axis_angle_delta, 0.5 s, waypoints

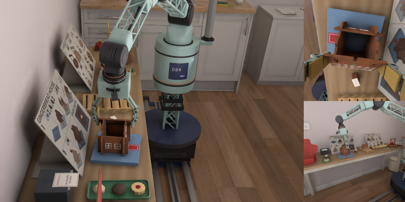R 915 -420 124, -18 2 -98, -14 -99 0, 135. Base. Camera 2137 -440 944, -86 12 -50, 10 99 6

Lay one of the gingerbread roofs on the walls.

position: 0.0 0.0 0.0; rotation: 0.59 -0.44 0.68 0.1; gripper: 14.9
base: 0.0 0.0 0.0
